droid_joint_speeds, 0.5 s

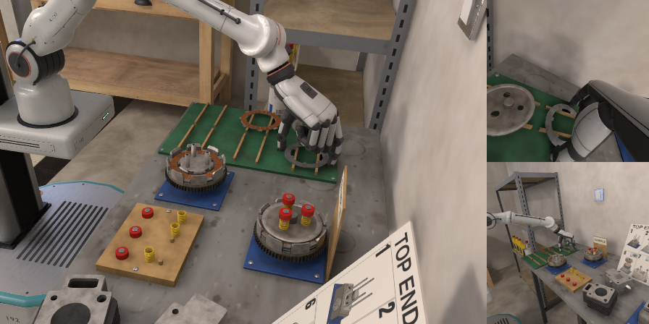R joints 11 38 70 -18 40 1, 835 -146 828, 1 0 -100, 95 -31 1, 74, tips 21 -1 176, 21 127 178, 9 62 105, -14 57 93, -30 56 84. Torso joints 335. Camera 804 -1034 1374, -11 82 -56, 98 17 5

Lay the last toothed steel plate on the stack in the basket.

[0.00, 0.00, 0.00, 0.00, 0.00, 0.00, 0.60, 0.000, 0.020, 0.000, 0.001, -0.020, -0.001, 0.000, 0.000, -0.010, 0.000, 0.000, -0.007, 0.002, 0.002, -0.008, 0.000]
